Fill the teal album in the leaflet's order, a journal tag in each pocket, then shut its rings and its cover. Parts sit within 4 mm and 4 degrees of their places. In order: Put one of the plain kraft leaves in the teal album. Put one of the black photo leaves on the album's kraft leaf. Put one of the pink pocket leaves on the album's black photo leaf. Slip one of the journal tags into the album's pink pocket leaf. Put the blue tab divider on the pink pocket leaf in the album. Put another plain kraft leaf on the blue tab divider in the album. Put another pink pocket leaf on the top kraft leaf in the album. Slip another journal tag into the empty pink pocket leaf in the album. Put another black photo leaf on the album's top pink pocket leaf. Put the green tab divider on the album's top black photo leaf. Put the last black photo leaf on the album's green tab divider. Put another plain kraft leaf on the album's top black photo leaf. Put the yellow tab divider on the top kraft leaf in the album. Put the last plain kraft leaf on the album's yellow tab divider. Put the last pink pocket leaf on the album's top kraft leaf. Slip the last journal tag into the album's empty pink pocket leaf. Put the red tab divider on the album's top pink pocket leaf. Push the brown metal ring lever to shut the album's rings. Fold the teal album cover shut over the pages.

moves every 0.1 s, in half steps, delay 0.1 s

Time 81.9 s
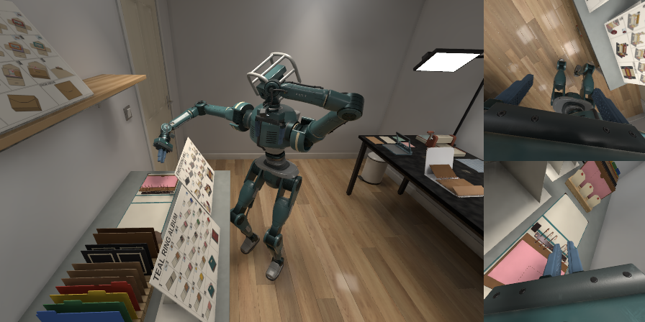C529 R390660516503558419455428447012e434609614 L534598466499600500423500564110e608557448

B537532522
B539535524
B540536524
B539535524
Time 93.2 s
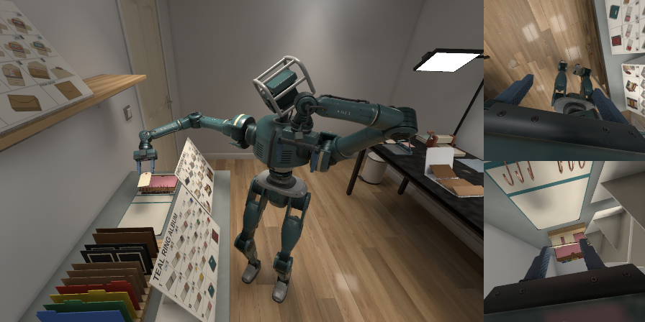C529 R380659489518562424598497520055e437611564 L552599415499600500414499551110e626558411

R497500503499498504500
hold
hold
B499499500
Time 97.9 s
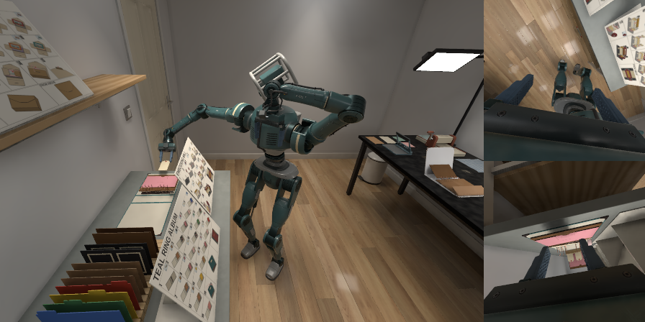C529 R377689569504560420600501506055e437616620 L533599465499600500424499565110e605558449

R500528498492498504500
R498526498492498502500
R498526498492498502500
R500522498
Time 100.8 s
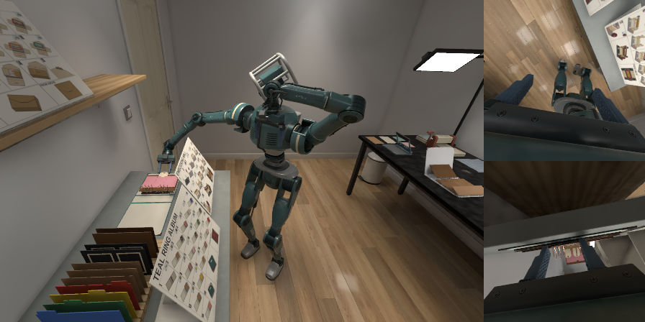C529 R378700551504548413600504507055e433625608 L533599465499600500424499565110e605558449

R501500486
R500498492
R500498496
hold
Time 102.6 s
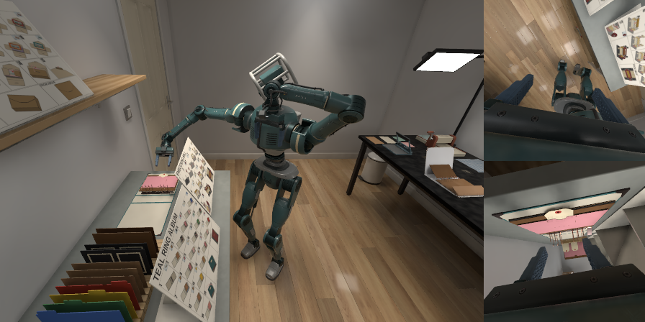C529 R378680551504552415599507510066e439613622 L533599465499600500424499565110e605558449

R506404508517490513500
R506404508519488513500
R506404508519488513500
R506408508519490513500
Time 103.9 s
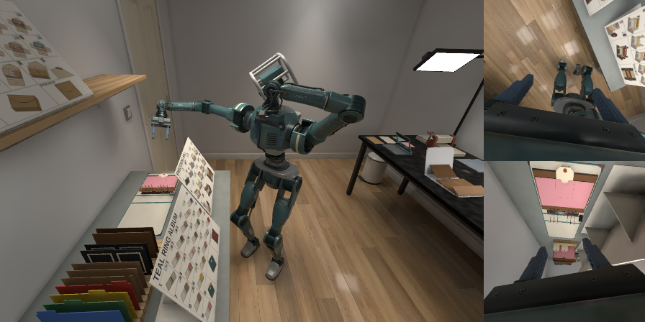C529 R381639555503573432594522528066e444610629 L533599465499600500424499565110e605558449

B501501501
B505504504
B513510511
B522517520
B531523528
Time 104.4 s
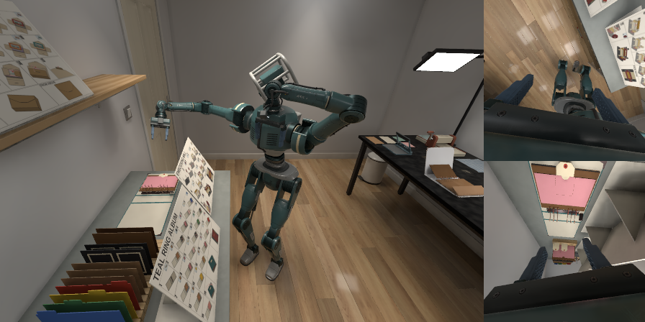C529 R380639547504573431593522529066e441610619 L535598461499600499423500564110e608558444

R500500494502500500500 B537528534
B542533538
B544536541
B545536542
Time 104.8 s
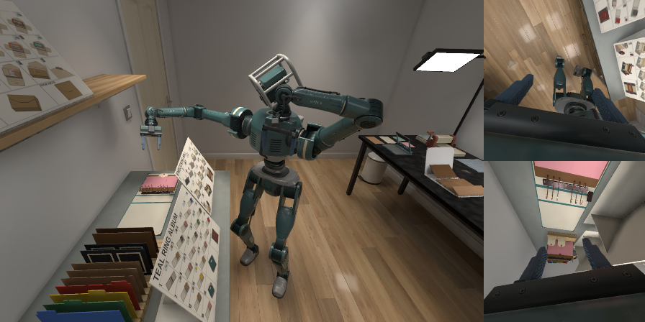C529 R381639507512573433589522539066e433610584 L543598438499600500417500555110e619558428

B544535541
B542533538
B537529534
B530523528
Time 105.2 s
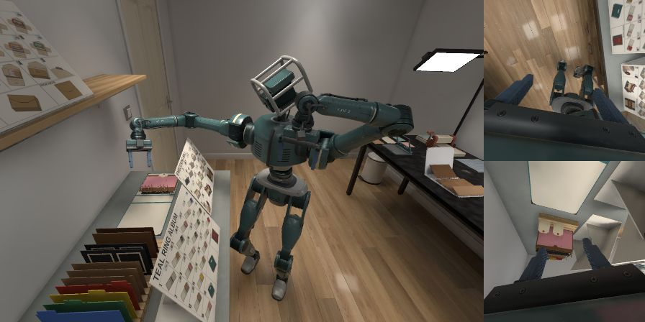C529 R386639462519573435584522550066e429610547 L556599413499600500411499545110e632558414

B523518521
R498500506 B514511513
B506504506
B508503507
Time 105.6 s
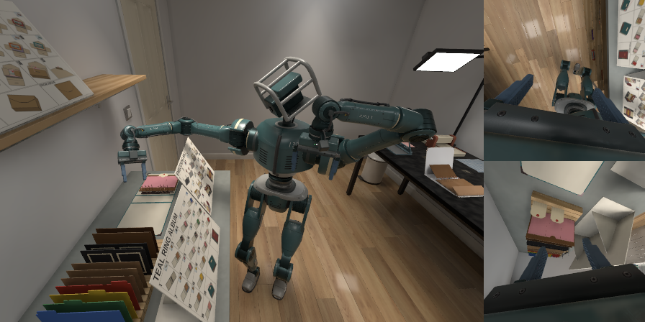C529 R391639442523574436581522554066e429610532 L563599402499600500408499540110e638558409

B518506514
B531511523
B543515532
B551519538
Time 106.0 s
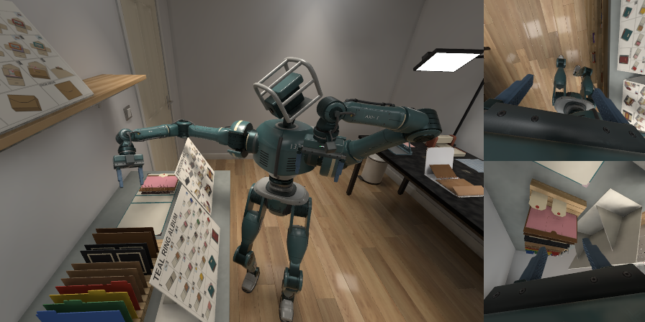C529 R393639425526573437578522558066e426610512 L567598394499600499406500535110e642558401

B556521543
B559523545
B559523545
B555521542
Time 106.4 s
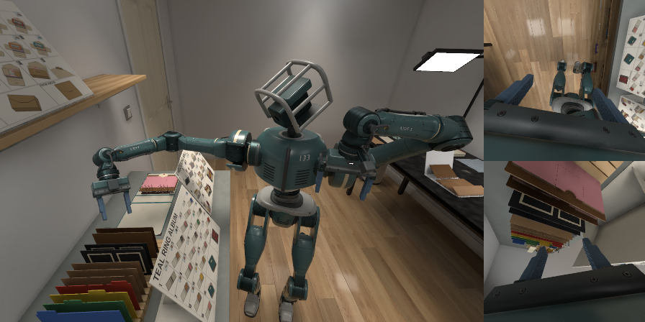C529 R402639377534573441570522568066e423610467 L579599369499600500403499523110e652558386

B549518538
B541515532
B531512524
B519507515
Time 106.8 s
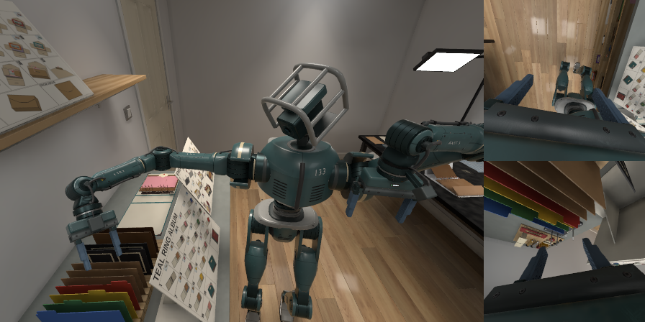C529 R414639339540573445562522575066e426610434 L591599350499600500401499512110e661558376

hold
hold
hold
hold
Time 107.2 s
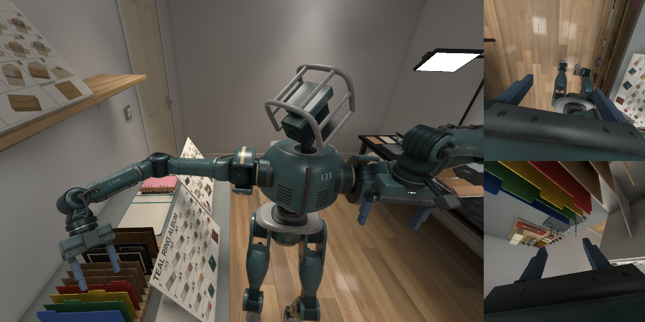C529 R416639335541573446561522576066e426610432 L593598348499600499401499510110e662558376

hold
hold
hold
E497500
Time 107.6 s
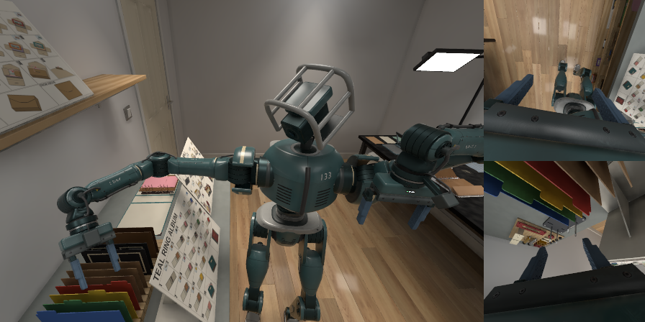C529 R416639334541573446561522576066e426610431 L593599348499600499401499510110e662558376

E479499
E450498
E424497
E414497
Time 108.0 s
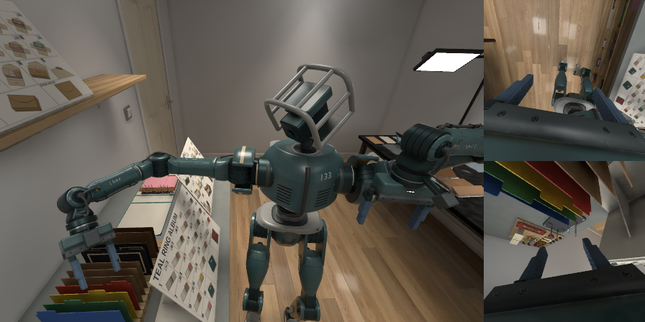C529 R416639334541573446561522576066e426610431 L593599348499600499401499510110e662558376

E427498
hold
hold
hold
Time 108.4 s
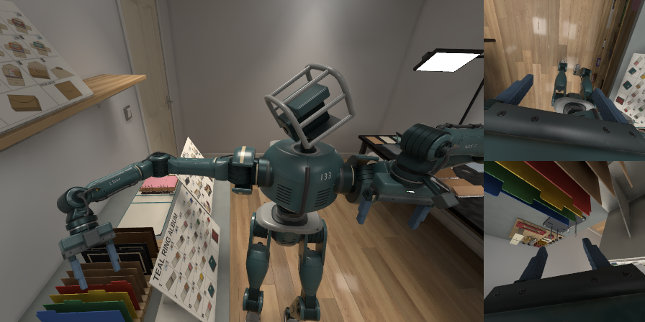C529 R416639334541573446561522576066e426610431 L593599348499600499401499510110e662558376

hold
hold
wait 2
R500500502502496507460
R499502504507490514460
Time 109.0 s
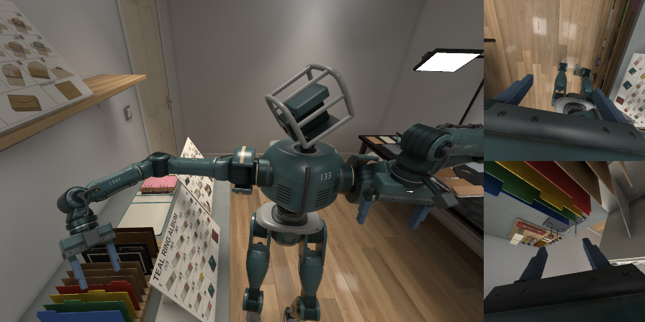C529 R416639334541574446561522576066e426610431 L593599348499600499401499510110e662558376

R499504506513482524460
R496506507519474533460
R496506509522468538465
R496506509525466541500
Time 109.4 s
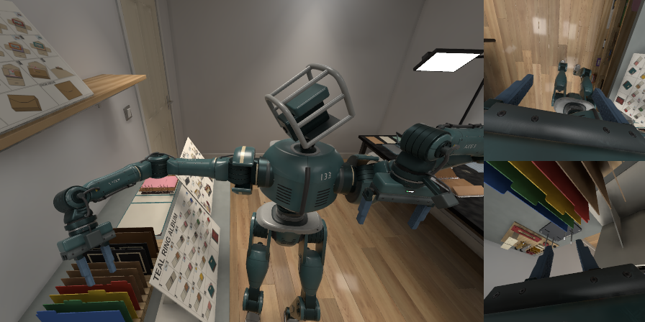C529 R416640336532586460543524587034e426608425 L593599348499600499401499510110e662558376

R495504511527464540500
R495502511528464536500
R494502509529464532500
R494502509526468529500
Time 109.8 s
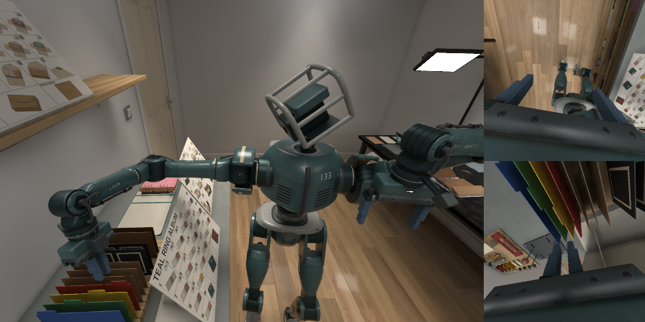C529 R415640338513598485513513598012e426606416 L593599348499600499401499510110e662558376

R496502507520476521500
R499502506513484513500
R500500502509492506500
R500500500503498503500
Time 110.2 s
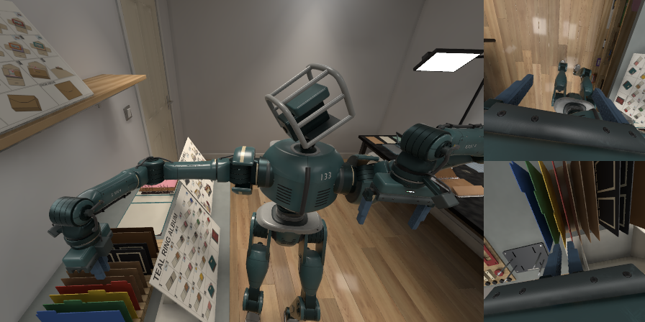C529 R414641339500600499496501600012e427605411 L593599348499600499401499510110e662558376

hold
hold
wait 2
R500500502
hold
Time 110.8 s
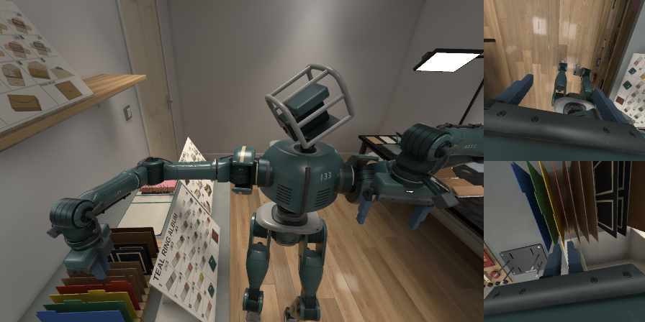C529 R414641339499600500496500600012e427605411 L593599348499600499401499510110e662558376

hold
R500502500
hold
hold
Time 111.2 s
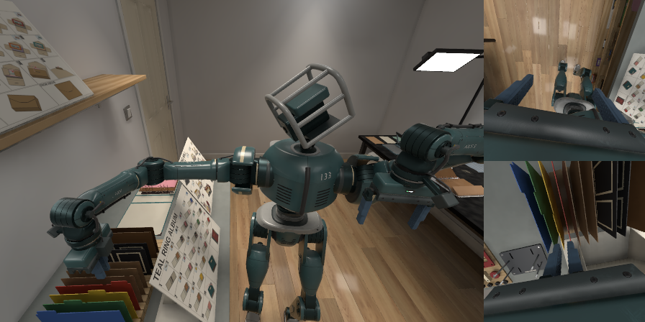C529 R414641340499600500496500600012e427605412 L593599348499600499401499510110e662558376

R492506492
R480516479
R468530463498498500500
R456540452
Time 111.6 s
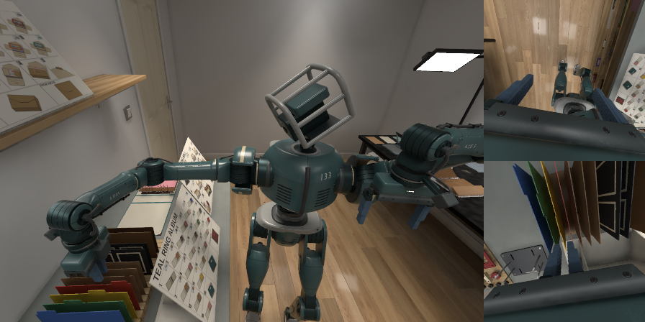C529 R411643337500600500495500600012e428605407 L593599348499600499401499510110e662558376

R453546447
R459550449500500500500e522498433
R470548462
R481542477498500500500
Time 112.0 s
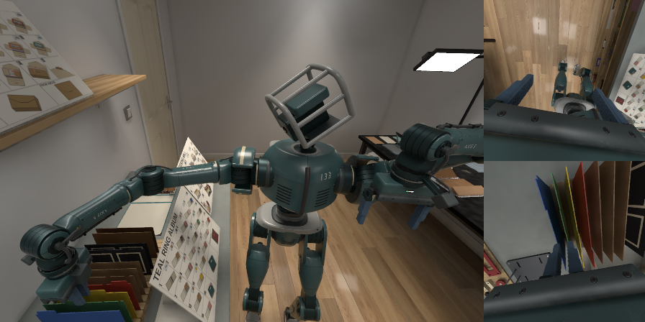C529 R402654326501600500495500600012e432605394 L593599348499600499401499510110e662558376

R492538490
R499532496
R500522498
R500514500
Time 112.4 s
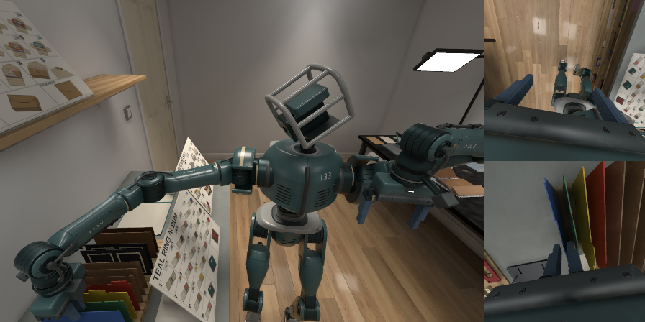C529 R401661324501600499495501600012e432608392 L593598348499600499401499510110e662558376

hold
R500502500
hold
hold
R500500500500500500488
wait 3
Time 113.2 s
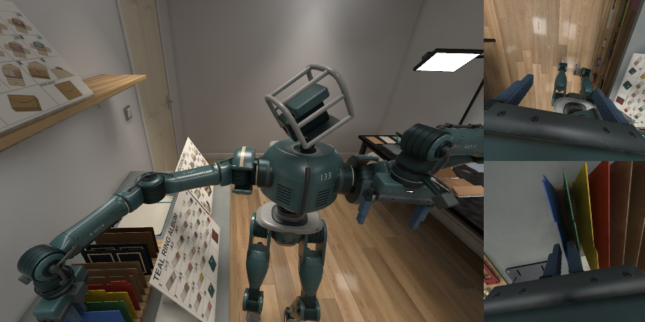C529 R401662324501600499495501600012e432608392 L593599348499600499401499510110e662558376

hold
hold
hold
hold
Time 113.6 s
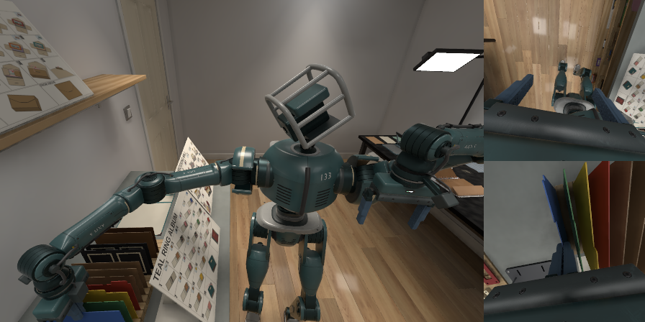C529 R401662324501600499494501600000e432608392 L593599348499600499401499510110e662558376

R500496500
R500490500
R500476500
R502462500
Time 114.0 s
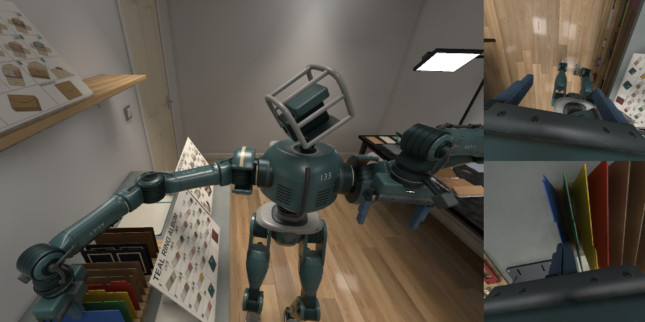C529 R400660324501600499495501600000e432607392 L593599348499600499401499510110e662558376

R508448500
R516434500
R525420500
R533408502
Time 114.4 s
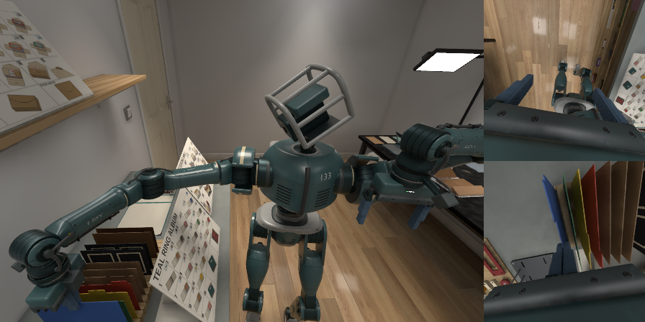C529 R404646324501600499495501600000e432603393 L593599348499600499401500510110e662558376

R539404501
R541402502
R541404502500502498500
R539410501497510495500
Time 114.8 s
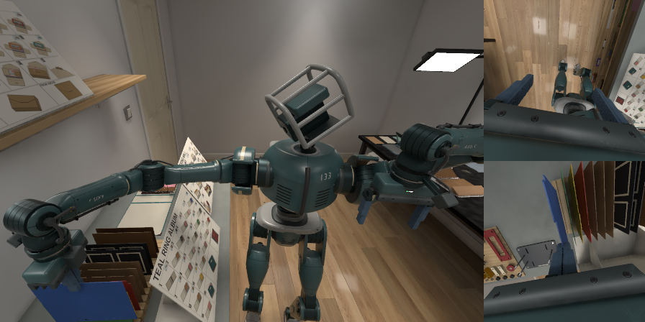C529 R412625324501600499495501600000e434596393 L593599348499600499401499510110e662558376

R541418500494522492500
R541428500489538487500
R542434498486550480500
R540438495485556476500
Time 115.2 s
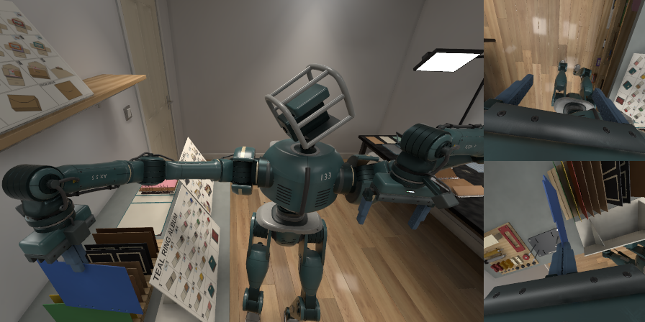C529 R421609324509599489521509597000e435591393 L593599348499600499401499510110e662558376

R540442495488556474500
R542440496488558472500e495488519
R542440498489556469500
R542438498492556467500
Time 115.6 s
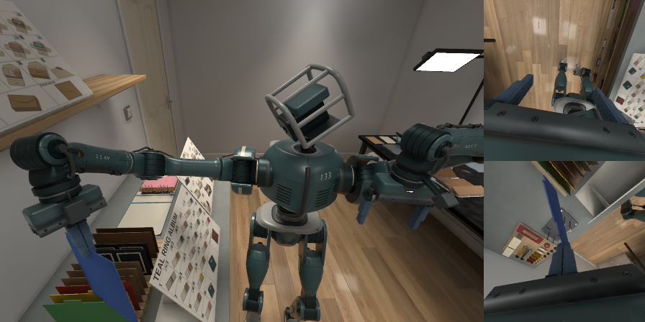C529 R430595324522594474561508579000e434589397 L593598348499600499401499510110e662557376

R540440495494556466500
R540440495495554462500
R540448497495552460500
R540460497498550458500
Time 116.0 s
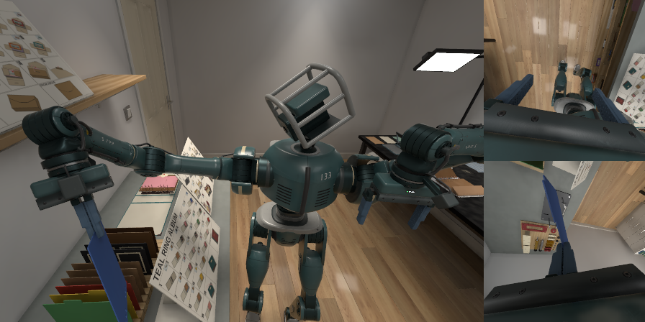C529 R439583323533585459587489548000e433588399 L593599348499600500401499510110e662557376

R542478498500548457500
R542494498503546453500
R540504497504544451500
R540508497504542450500
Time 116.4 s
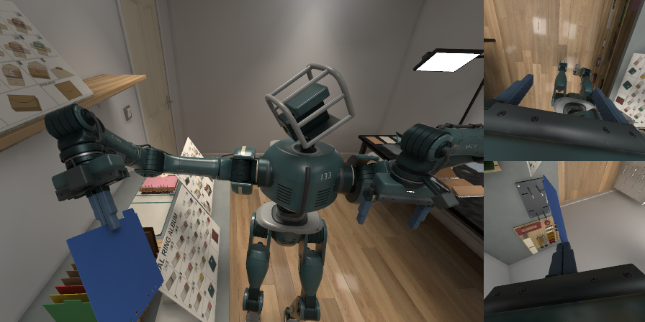C529 R448581322544572446589458517000e429594406 L593599348499600500401499510110e662557376

R539508499506540448500
R539508499507538446500
R539508499509536447500
R539508499509534445500
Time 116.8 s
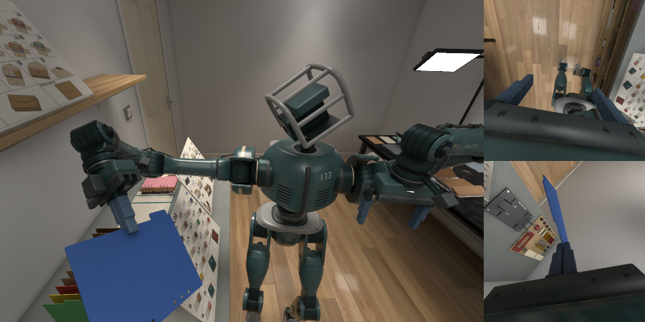C529 R457582322552556435567427491000e427601415 L593599348499600500401499510110e662557376

R539508499510530443500
R537508499511526445500
R529506499509520455500
R520504501506514468500
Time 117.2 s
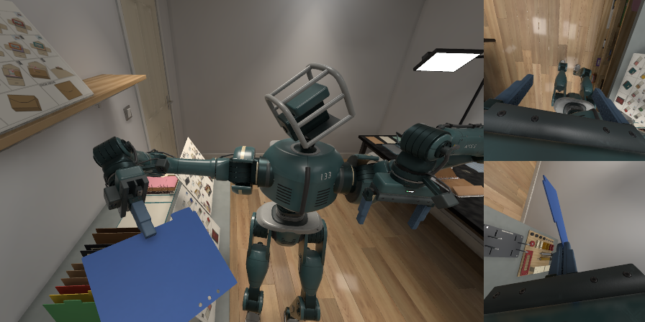C529 R465584322557539428531408475000e426605423 L593599348499600499401499510110e662557376

R510502500502508482500
R506500499502502492500
R500500500500500498500
hold
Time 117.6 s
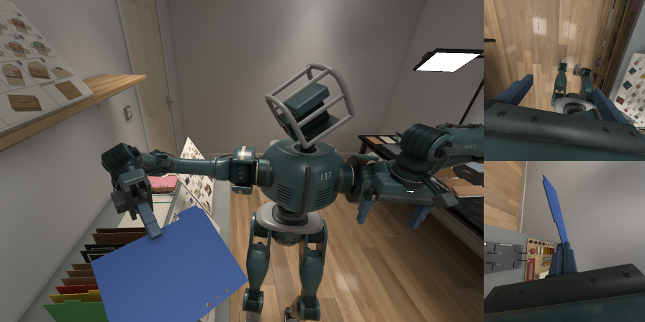C529 R466584322558535427522406472000e426606425 L593599348499600499401499510110e662557376

R500500500
B497499498
B488496492
B476493484
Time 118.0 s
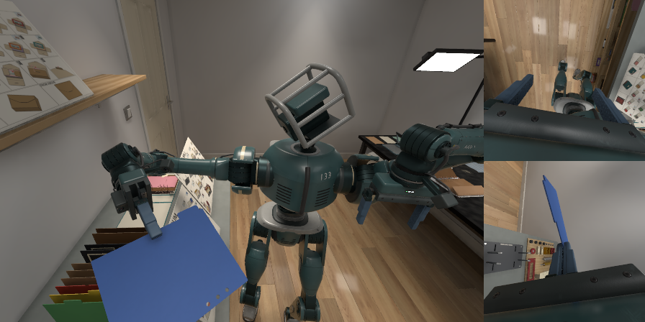C529 R465584324557535426522406472000e425606428 L592599349499600500401499511110e661557377

B464489475
B455486468
B447484464
B441483460
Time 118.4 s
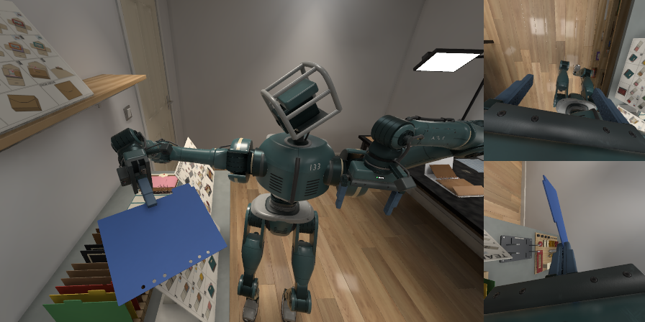C529 R452584352551535421519406470000e422606459 L581599366499600500402499520110e653557387

B438483458
B440483458
B443483460
B448485463
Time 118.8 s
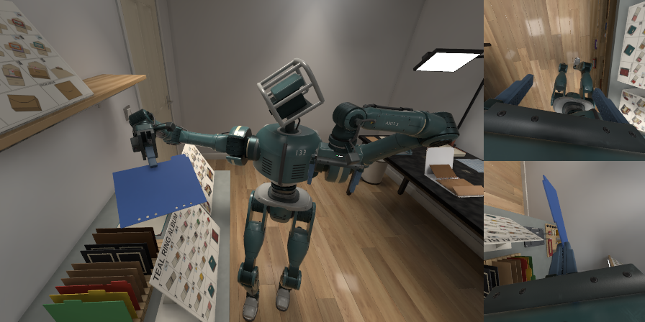C529 R440584394540535415515406469000e423606503 L569598391499600500405500532110e643557403

B456487469
B466490476
B477493484
B490497493
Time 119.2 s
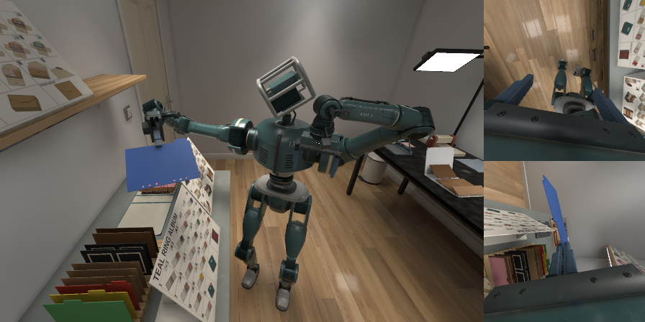C529 R435584420534535413513406468000e427606530 L564598407499600499408500539110e638557413

B495497496
B490492491
B480485483
B470479476
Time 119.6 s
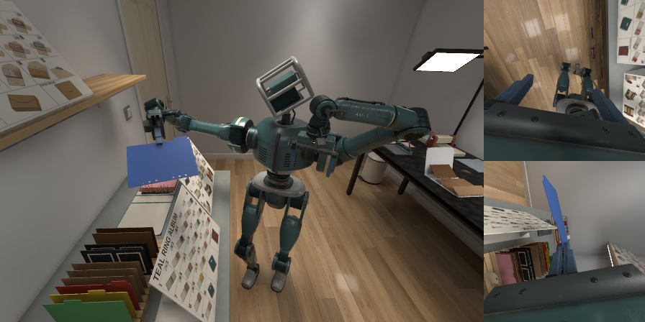C529 R432584427531536412512407467000e427606539 L560599411499600500409499542110e634557416

B463475470
B457471465
B453468463
B451467461
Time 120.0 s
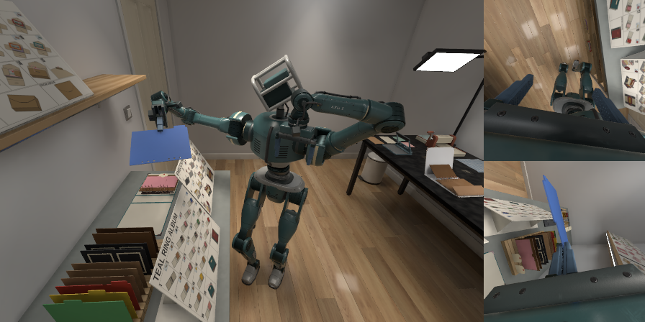C529 R422584462522535409509406466000e428606573 L548599433499600500414499551110e623557430

B451467460
B452468461
B456471465
B461474469
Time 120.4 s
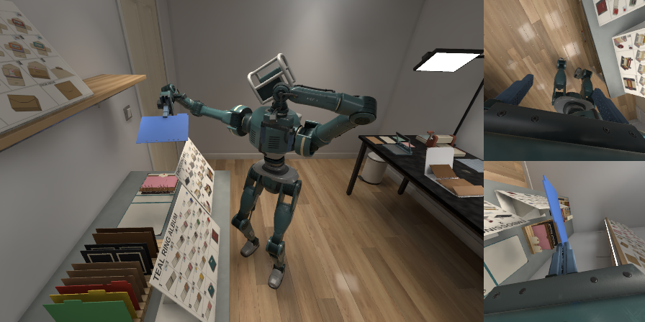C529 R416584503512535407505406465000e434606612 L537598460499600500420500560110e611557448

B469479474
B477484480
B486490488
hold
